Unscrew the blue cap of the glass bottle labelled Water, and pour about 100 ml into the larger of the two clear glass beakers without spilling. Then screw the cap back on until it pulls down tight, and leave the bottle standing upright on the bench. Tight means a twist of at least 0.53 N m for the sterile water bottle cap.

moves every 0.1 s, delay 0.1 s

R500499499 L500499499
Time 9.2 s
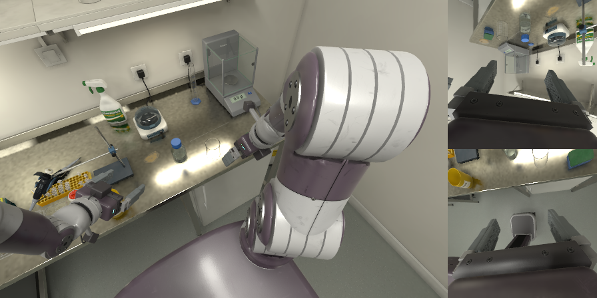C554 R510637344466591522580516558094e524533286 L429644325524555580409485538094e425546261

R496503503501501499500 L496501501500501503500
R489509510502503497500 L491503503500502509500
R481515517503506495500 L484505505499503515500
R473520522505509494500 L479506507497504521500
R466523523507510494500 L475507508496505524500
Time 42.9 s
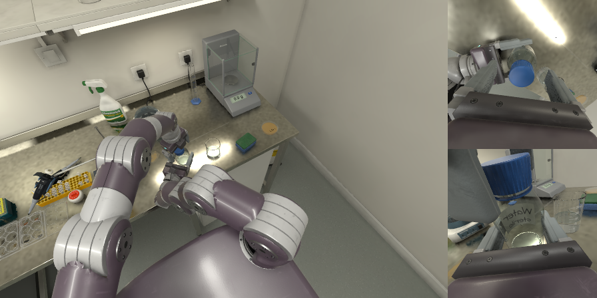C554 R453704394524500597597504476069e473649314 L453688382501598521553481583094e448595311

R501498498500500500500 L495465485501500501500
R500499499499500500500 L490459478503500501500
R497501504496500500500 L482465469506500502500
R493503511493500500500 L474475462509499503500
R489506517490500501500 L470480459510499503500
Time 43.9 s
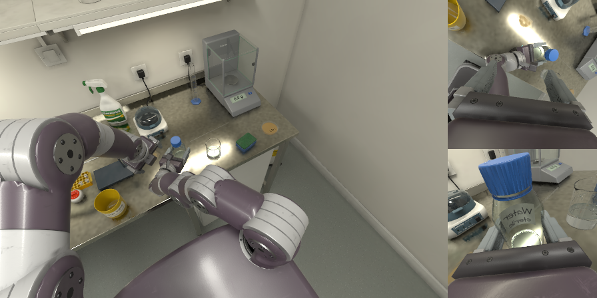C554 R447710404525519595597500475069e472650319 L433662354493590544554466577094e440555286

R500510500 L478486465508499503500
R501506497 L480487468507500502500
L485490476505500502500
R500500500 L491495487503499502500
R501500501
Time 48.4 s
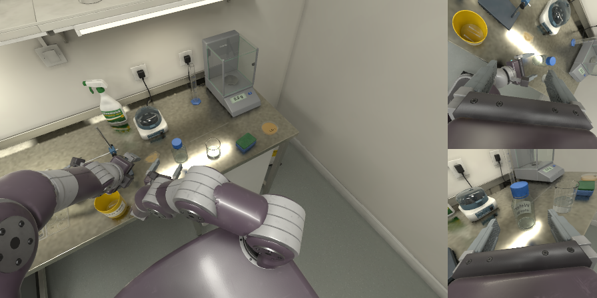C554 R439700376524521595597500475094e461632306 L422655338489582556555458572094e437556260

hold
hold
hold
hold
hold
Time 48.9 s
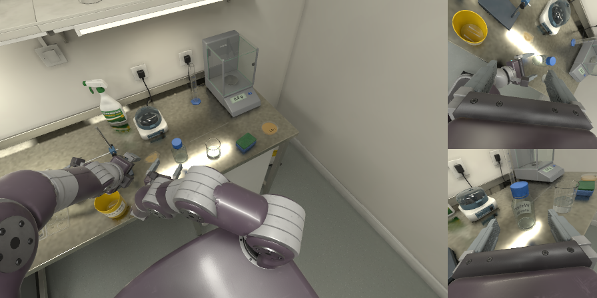C554 R439700376524521595597500475094e461632306 L422655338489582556555458572094e437556260

hold
hold
hold
hold
hold
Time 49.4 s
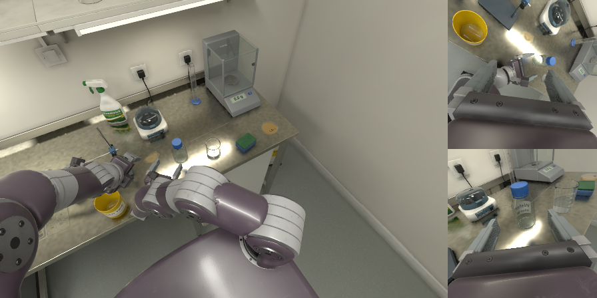C554 R439700376524521595597500475094e461632306 L422655338489582556555458572094e437556260

done
